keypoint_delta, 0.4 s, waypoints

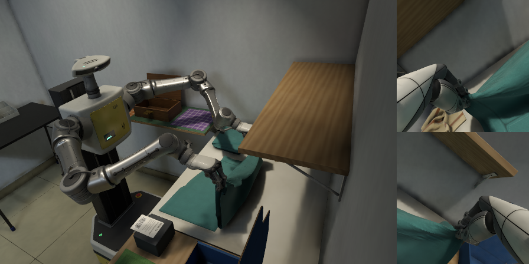R 18 661 710, 37 91 -20, 80 -42 -42, 0, tips 17 41 135, 26 53 135, 7 54 135, -11 51 132. L 228 769 1076, 37 91 -20, -80 42 42, 1, tips 17 -39 135, 26 -55 136, 10 -58 137, -11 -52 132. Base. Camera 904, -5 52 85, 100 10 0

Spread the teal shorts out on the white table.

R499500500501500501501500501t506543477i491476488m499489494 L499501501506496497498499500t506457478i493524488m495517491r500500500 B500500500
